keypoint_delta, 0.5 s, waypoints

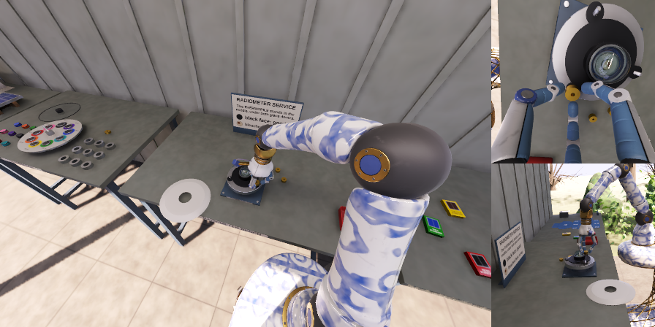R 46 579 422, -8 99 8, 51 -3 86, 31, tips 0 -23 147, 20 12 146, -21 12 147. Base. Head 17 48. Camera 673, 0 74 67, 100 0 0

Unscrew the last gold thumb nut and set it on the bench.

R500505500471493553529506448t500500500i501500500m500500500 B500500500 E499500
